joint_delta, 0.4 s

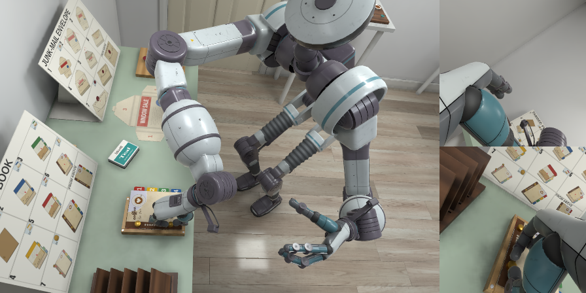R joints 132 2 -101 89 -116 98 -60, 751 195 833, 0 0 -100, 84 -54 0, 3, tips 22 38 133, 28 69 136, 9 54 83. L joints 17 23 50 142 81 -44 63, 515 418 1033, 65 -76 8, -75 -65 -13, 119, tips 21 13 152, 30 -130 154, 6 -130 154. Torso joints 282. Base. Camera 928 509 1773, -41 -42 -81, -84 52 15

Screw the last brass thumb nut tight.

R491470507455531563585497t505513495i502488493m500500498 L500500500500501500500500
